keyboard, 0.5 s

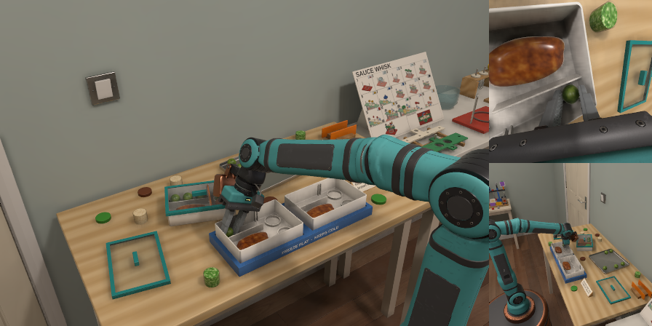R -71 765 941, -38 89 -23, -76 -45 -46, 28. Base. Camera 812, -2 51 86, 100 4 0

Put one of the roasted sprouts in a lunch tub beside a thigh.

> z2
